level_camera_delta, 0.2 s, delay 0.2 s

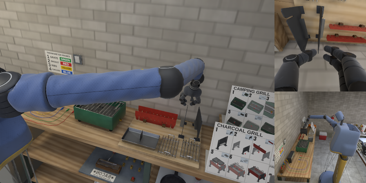R 390 681 1133, 7 90 43, -96 -7 29, 21, tips 0 -22 176, 15 21 178, -15 21 178. Base. Camera 932, 3 48 88, 100 -5 0

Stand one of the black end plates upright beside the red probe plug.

R497542494500501499499t500502500i500498500m500498500 B500500500
